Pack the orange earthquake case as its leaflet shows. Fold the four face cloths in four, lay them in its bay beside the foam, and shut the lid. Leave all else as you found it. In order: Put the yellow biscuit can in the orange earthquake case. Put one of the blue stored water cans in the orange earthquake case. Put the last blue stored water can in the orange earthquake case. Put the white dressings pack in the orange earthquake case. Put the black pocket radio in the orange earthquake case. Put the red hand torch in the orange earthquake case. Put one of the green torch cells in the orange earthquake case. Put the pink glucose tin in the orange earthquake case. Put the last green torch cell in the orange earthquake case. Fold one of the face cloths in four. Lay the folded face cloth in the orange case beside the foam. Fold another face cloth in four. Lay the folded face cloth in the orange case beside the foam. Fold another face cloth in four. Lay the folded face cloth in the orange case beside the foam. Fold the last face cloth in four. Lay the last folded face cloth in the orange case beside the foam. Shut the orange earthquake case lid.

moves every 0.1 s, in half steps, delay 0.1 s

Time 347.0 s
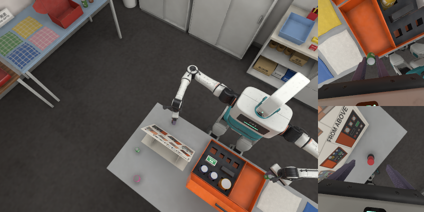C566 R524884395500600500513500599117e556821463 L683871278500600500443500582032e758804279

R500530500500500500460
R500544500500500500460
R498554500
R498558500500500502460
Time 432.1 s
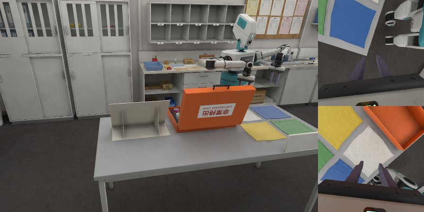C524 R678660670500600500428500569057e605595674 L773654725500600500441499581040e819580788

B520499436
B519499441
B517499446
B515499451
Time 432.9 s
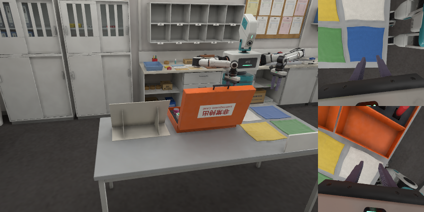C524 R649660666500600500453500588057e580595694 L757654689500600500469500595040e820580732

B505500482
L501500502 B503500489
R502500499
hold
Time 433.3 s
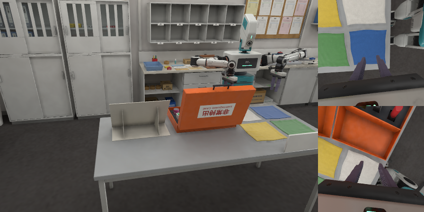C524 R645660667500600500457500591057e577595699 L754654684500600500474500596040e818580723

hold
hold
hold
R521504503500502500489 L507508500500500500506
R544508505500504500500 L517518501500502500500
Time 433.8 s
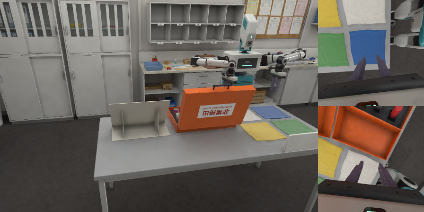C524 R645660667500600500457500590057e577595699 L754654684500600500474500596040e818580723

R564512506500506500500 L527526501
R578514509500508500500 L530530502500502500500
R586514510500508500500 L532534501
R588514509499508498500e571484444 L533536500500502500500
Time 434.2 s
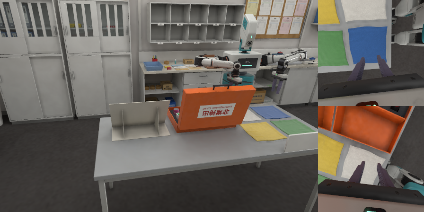C524 R658663668499600500462500592046e586592688 L759659685500600500475500597046e821584726

R586516508499508498500e574486449 L533534500500504500500
R585516509501508497500e577494454 L533532502
R586516510501508497500e581498459 L533534502499502498500
R586514510499508498500e581498463 L533534502499504498500
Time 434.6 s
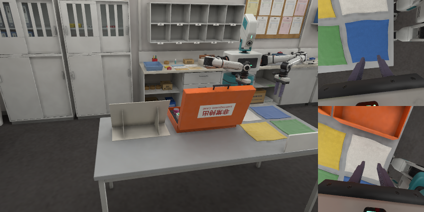C524 R677666670499600500467500595046e603590676 L766667685500600501477499597046e825588730

R585514509499508498500e583498469 L534534501
R585516509499508498500 L533534500500502500500
R583520510500508500500 L529536500500502500500
R583522510499508498500 L524536501
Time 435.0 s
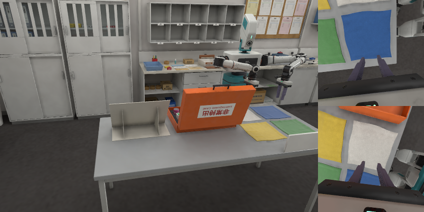C524 R696670672499600500473500596046e622590669 L773674685500600501479500598046e828593734

R579530508501506497500 L517540501500502500500
R575540508501504497500 L512542500
R573546509 L507544500
R570548509499502498500 L503546501e497510492
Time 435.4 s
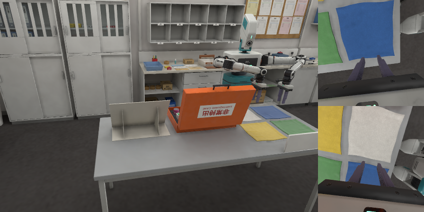C524 R713676673500600501478499598046e640594666 L777683685500600501481499598046e829597735

R562554507499504498500 L500546500
R549558506 L499544498
R531562503 L498542501
R513564501 L500538500
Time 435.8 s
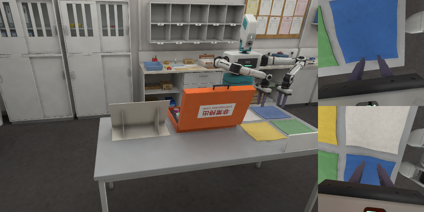C524 R727688675500600501480499598046e655602666 L778693685500600501480499598046e829600733

R502556499 L500532500
R499542498 L500524500
R500522500 L500512500
hold
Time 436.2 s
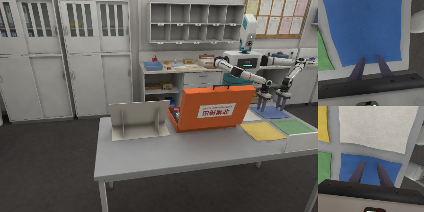C524 R729700675500600500480500598046e658609667 L778700685500600501480499598046e828603731

hold
hold
R500504500 L500504500
R500510500 L500510500
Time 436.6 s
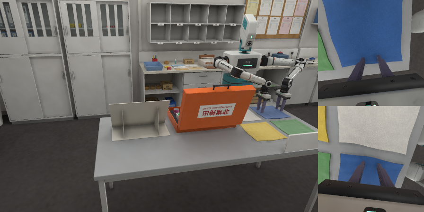C524 R729701675500600500480500598046e658609667 L778701685500600500481500598046e828603731

R500516500 L500514500
R500516500 L500516500
R500514500 L500514500
R500510500 L500510500
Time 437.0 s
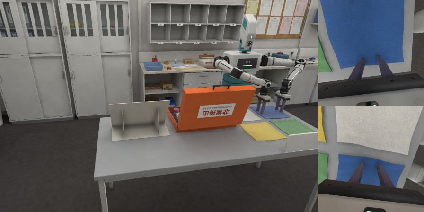C524 R729704675500600500480500598046e658611667 L778704685500600500480500598046e828604731

R500506500 L500506500
hold
hold
R500506500500500500493 L500506500500500500493
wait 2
R500506500501500502504 L500506500500500500504
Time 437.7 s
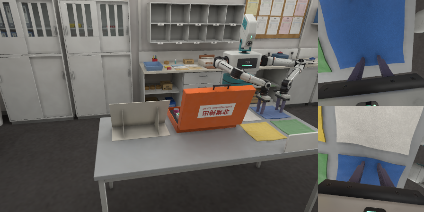C524 R729704675500600500480500598046e658611667 L778704685501600500480500598046e828605730

R500506500501500502493 L500506500500500500493
hold
hold
R500506500500500500504 L501506502501500502504
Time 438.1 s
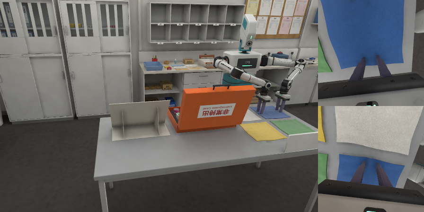C524 R729704675500600500480500598039e659611667 L778704685501600500480500598040e828605730

R499506498500500500493 L501506502501500502493
Re500494500
hold
R498506501500500500493 L501506502500500500504
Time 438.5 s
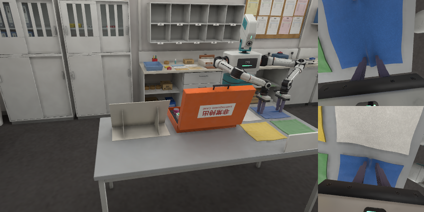C524 R729704675500600500480500598029e659611667 L778704685500600500480500598032e828604731

R498506501500500500493 L501506502500500500493
R497506499501500502493
R499506498501502502493
R499506498500502500494 L501506502500500500504
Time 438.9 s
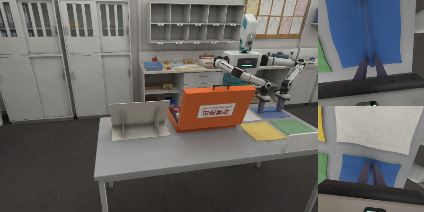C524 R729704675500600500480500598016e659610667 L778704685500600500480500598026e828604731

R498506501500500500495
L501506502502500499493
R499508498501500502497
hold
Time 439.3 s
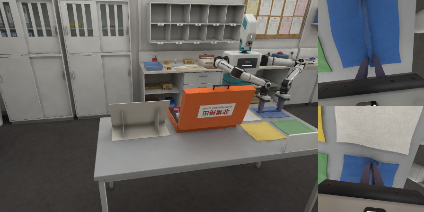C524 R729704675501600500480500598009e659610667 L778704685500600500480501598020e828604730

R499508498498500501497
hold
L501506502501500502495
R499508498500500500504
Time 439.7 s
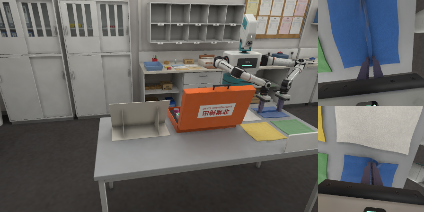C524 R729704675500600500480500598005e659610667 L778704685501600500480500598013e828604730

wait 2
L500506500500500500497
hold
L501506502500500500497
hold
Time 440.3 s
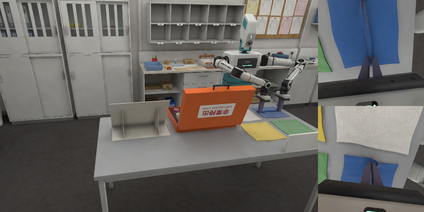C524 R729704675501600500480500598006e659610667 L778704685500600500480500598010e828604731

L501506502500500500497
hold
hold
R498496497 L502494499
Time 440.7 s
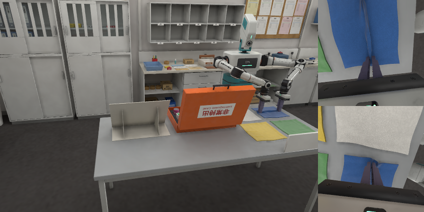C524 R729704675501600500480500598006e659610667 L777704685500600499480501598009e828604731

R498484494 L502480496
R501468490 L503466491500500500497
R502454489 L502456489
R502452484 L505452485e496474498
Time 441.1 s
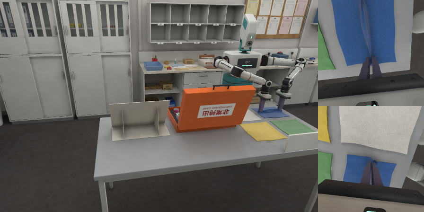C524 R729699674501600500480500598006e658608667 L778699684500600499480501598009e828603732

R504454481 L505454482
R505456478 L505456478
R505458475 L505458475
R506460472 L506458472
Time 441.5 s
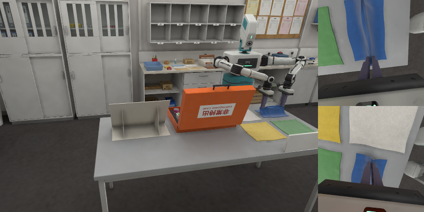C524 R730689669501600500480500598006e657603667 L779689679500600499480501598009e828598732

R505460471 L507460471
R506460470 L506462470
R505462468 L507464467
R506468470 L508466468
